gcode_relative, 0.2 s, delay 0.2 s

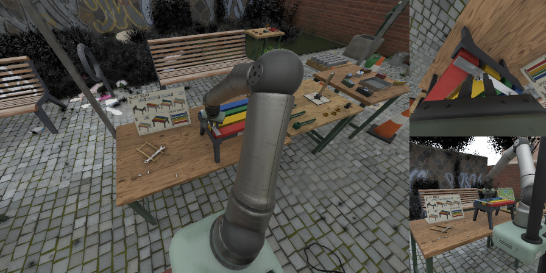R 546 -158 276, 21 -21 -95, 69 72 -1, 23. Camera 5 121 862, 62 -25 -75, -37 -93 0

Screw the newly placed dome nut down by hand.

G91 G1 X-0.1 Y-0.2 Z-1.2 A2.9 B3.1 C3.3 S22.8
